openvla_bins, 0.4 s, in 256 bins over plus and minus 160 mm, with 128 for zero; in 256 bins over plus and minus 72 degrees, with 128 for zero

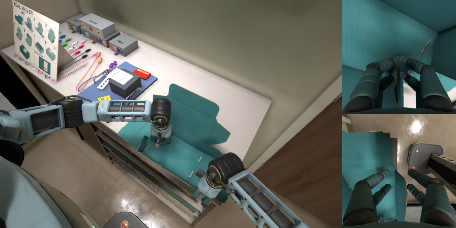R 112 267 645, -13 58 80, -54 64 -55, 35, tips 19 -26 131, 19 25 131, -19 25 131, -19 -26 131. L -40 111 799, -3 55 84, -98 -16 7, 0, tips 19 7 129, 19 -2 129, -19 -5 130, -19 7 130. Base. Camera 1591, 3 -61 -80

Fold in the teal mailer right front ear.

143 114 142 128 128 128 79 128 128 128 128 128 128 128 128 128 128 128 128 128 128 128 128 128 128 0 128 128 128 128 128 128 128 128 128 128 128 128 128 128 128
